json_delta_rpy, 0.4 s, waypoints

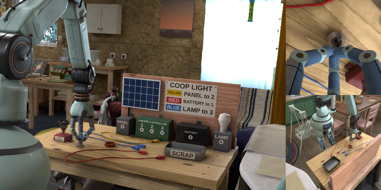R 452 93 32, 0 -1 -100, -22 98 -1, 1, tips 0 -9 146, 6 5 142, -6 5 145. Base. Camera -693 -761 431, 88 45 -15, 47 -88 6

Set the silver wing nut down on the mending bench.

{"arm": {"position": {"x": -0.2, "y": -0.2, "z": 0.0}, "thumb": {"thumb_x": 0.0, "thumb_y": 2.5, "thumb_z": -1.5}, "index": {"index_x": -1.0, "index_y": -0.9, "index_z": -1.0}, "middle": {"middle_x": 1.5, "middle_y": -2.9, "middle_z": -2.0}}}
